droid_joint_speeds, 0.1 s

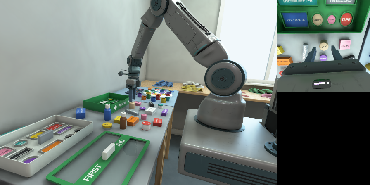R joints 17 39 -18 103 18 41 -48, 501 -263 865, 0 0 -100, 6 -100 0, 52. Torso joints 506. Base. Camera 155 599 1097, 33 -92 -20, -94 -35 6

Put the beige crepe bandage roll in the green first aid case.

[0.04, 0.12, 0.06, 0.01, 0.04, -0.14, -0.03, 0.53, 0.000, 0.000, 0.000, 0.00]
